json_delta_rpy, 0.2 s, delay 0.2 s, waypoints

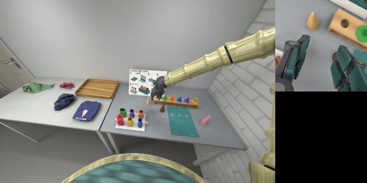R 724 -69 997, 35 6 -94, 17 -98 0, 49. Base. Camera 133 11 1570, 74 10 -66, 13 -99 0

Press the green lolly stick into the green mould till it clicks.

{"arm": {"position": {"x": 52.5, "y": -79.5, "z": -26.1}, "rotation": {"roll": -0.3, "pitch": -0.4, "yaw": -5.2}}, "base": {"forward": 0.6, "left": 0.0, "turn_left": -0.1}}
